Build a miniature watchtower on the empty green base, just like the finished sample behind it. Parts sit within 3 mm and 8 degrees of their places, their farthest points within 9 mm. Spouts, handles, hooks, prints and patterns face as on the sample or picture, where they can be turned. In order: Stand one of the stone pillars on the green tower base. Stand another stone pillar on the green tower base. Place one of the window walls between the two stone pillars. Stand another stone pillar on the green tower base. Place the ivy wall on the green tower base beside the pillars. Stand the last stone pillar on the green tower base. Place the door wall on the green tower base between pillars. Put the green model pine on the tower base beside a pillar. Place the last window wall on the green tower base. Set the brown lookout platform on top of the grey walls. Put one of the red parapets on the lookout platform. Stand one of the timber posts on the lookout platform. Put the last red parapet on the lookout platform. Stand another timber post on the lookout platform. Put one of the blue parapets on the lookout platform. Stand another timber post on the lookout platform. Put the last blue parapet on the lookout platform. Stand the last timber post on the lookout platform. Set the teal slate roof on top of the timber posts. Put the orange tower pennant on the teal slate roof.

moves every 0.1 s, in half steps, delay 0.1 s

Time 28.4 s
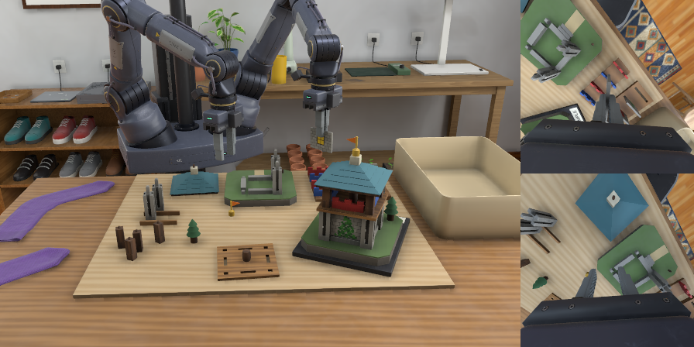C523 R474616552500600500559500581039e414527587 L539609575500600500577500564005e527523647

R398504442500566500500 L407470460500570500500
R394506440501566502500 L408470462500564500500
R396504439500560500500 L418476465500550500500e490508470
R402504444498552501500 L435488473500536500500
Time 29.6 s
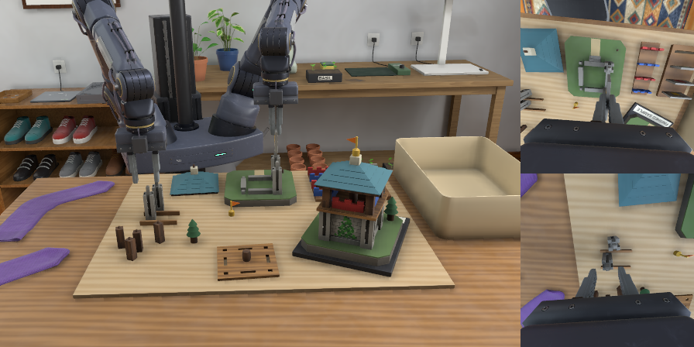C523 R431621527500600500599500510039e395525586 L510604562500600500600500502005e522525636

R501504502500500500500
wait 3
R498502501
hold
L502502503
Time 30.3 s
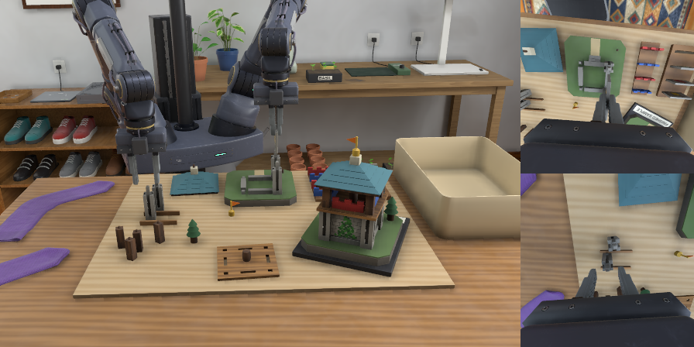C523 R431622527500600500599500510039e396526585 L510604562500600500600500503005e522525636

hold
hold
hold
R501514502 L499514503
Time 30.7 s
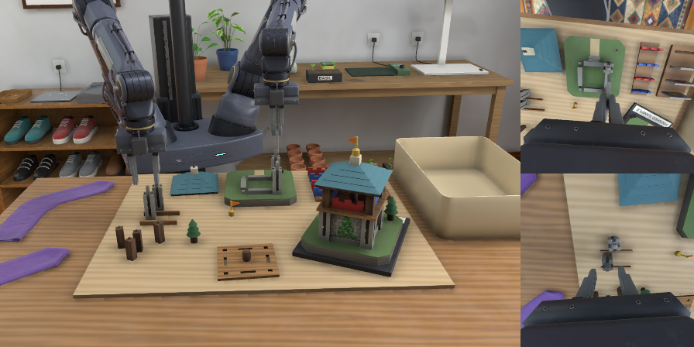C523 R431622527500600500599500510039e396526585 L511604562500600500600500503005e522525636

R502528503500498500500 L499528506498500501500
R501544502 L501536504
R499550503 L499536503
R498544501 L499530503
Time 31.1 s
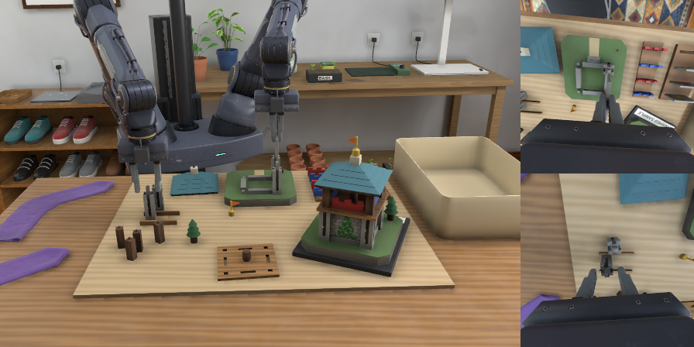C523 R432629527500600500599500511039e397527583 L511609562500600499600500503005e523526636

R499530503 L499524503
R499516503 L499530503
R499510503 L499544503
L499552503
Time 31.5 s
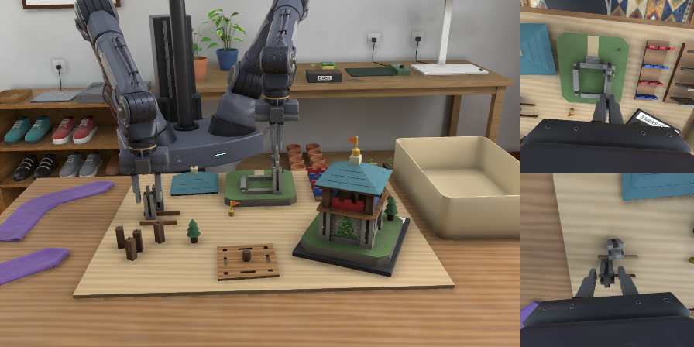C523 R432634527500600500599500511039e398530580 L511616562499600499600501503005e523527634

L499550503
L499538503
L499526503
L499516503
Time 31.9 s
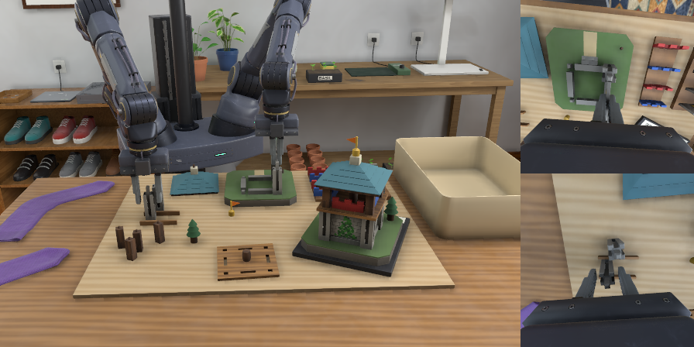C523 R432635527500600500599500511039e398530580 L511625562500600499600500503005e524530630

L499510503
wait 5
R501502502
hold
hold
hold
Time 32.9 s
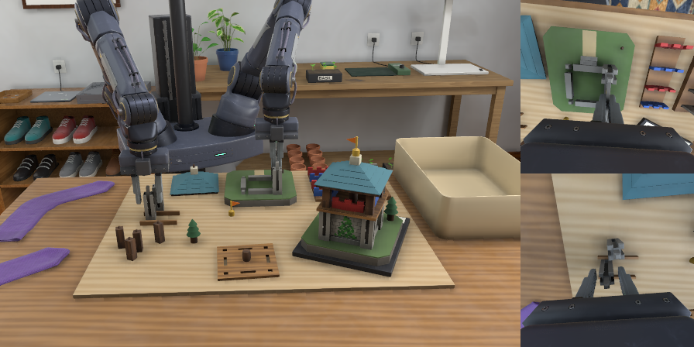C523 R432635527500600500599500511039e398530580 L511627562500600499600500503005e524530629

R501500502500500500461 L499500503500500500516
hold
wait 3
L501502502
hold
